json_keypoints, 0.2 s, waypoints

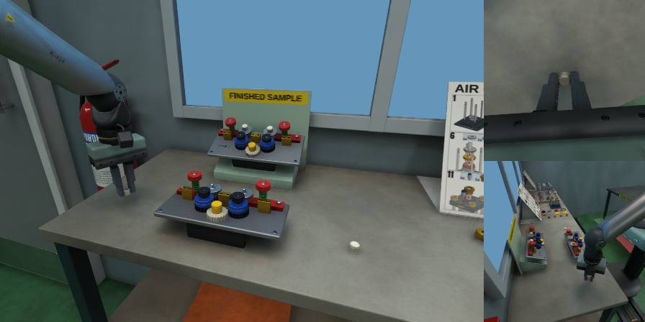R 536 295 41, 0 0 -100, -87 49 0, 15. Base. Camera 92 -137 345, 87 29 -39, 31 -95 -1
{"arm": {"points": [536.1, 295.1, 160.8, 551.4, 286.7, 40.8, 520.8, 304.1, 40.8]}, "base": [0.0, 0.0, 0.000]}

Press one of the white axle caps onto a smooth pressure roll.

{"arm": {"points": [538.0, 222.1, 210.8, 552.7, 216.2, 90.9, 524.3, 229.1, 90.8]}, "base": [0.0, -0.4, 0.000]}
